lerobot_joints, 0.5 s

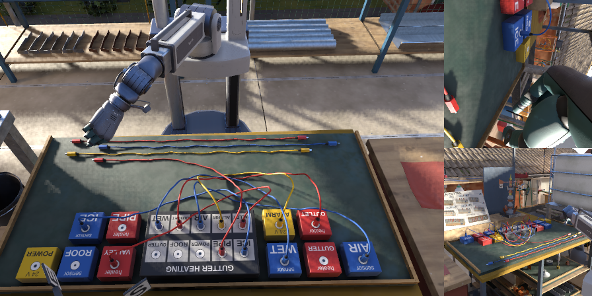R joints 20 98 38 -35 -48 -26, 627 -335 134, -5 -80 -60, 100 -4 -3, 7, tips 15 29 122, 15 66 123, 7 36 87, -8 31 78, -18 32 70. Torso joints 575. Base. Camera 1284 29 849, -64 3 -77, 6 100 0
{"j1.pos": 20.3, "j2.pos": 98.3, "j3.pos": 37.5, "j4.pos": -35.3, "j5.pos": -47.8, "j6.pos": -25.8, "grip.pos": 8, "thumb_x.pos": 14.7, "thumb_y.pos": 28.8, "thumb_z.pos": 122.0, "index_x.pos": 15.5, "index_y.pos": 66.1, "index_z.pos": 122.8, "middle_x.pos": 6.5, "middle_y.pos": 36.4, "middle_z.pos": 86.7, "ring_x.pos": -8.4, "ring_y.pos": 31.2, "ring_z.pos": 77.9, "little_x.pos": -18.1, "little_y.pos": 31.9, "little_z.pos": 70.1, "t1.pos": 575.3, "forward.pos": 0.0, "left.pos": 0.0, "turn_left.pos": 0.0}

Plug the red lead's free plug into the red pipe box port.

{"j1.pos": 20.3, "j2.pos": 98.3, "j3.pos": 37.2, "j4.pos": -35.3, "j5.pos": -47.9, "j6.pos": -25.8, "grip.pos": 7, "thumb_x.pos": 15.2, "thumb_y.pos": 28.9, "thumb_z.pos": 121.7, "index_x.pos": 15.5, "index_y.pos": 66.7, "index_z.pos": 123.0, "middle_x.pos": 5.7, "middle_y.pos": 36.0, "middle_z.pos": 86.1, "ring_x.pos": -8.4, "ring_y.pos": 31.1, "ring_z.pos": 77.4, "little_x.pos": -17.8, "little_y.pos": 32.1, "little_z.pos": 70.7, "t1.pos": 575.3, "forward.pos": -11.5, "left.pos": -7.2, "turn_left.pos": 0.0}
